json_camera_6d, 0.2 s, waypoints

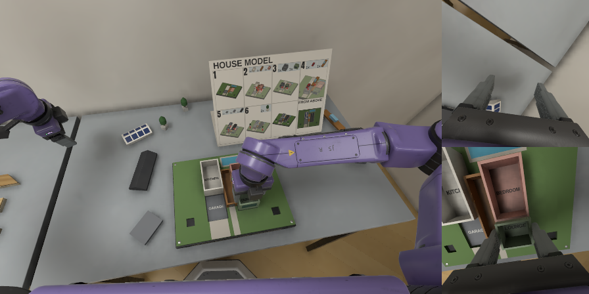R 78 139 590, 1 57 82, 99 -14 9, 59. L -495 -48 646, -17 29 94, -48 -86 17, 76. Base. Head -1 55. Camera 1434, 0 -57 -82
{"right": {"position": [0.078, 0.139, 0.590], "rotation": [-0.171, -0.807, 0.565, 0.985, -0.143, 0.094], "gripper": 0.059}, "left": {"position": [-0.495, -0.048, 0.646], "rotation": [-0.858, 0.429, -0.282, -0.485, -0.857, 0.173], "gripper": 0.076}, "base": [0.000, 0.000, 0.000], "head": [-0.025, 0.959]}

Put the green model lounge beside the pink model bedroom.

{"right": {"position": [0.078, 0.141, 0.594], "rotation": [-0.170, -0.808, 0.565, 0.985, -0.142, 0.094], "gripper": 0.049}, "left": {"position": [-0.495, -0.048, 0.645], "rotation": [-0.858, 0.429, -0.282, -0.485, -0.857, 0.173], "gripper": 0.076}, "base": [0.000, 0.000, 0.000], "head": [-0.026, 0.959]}
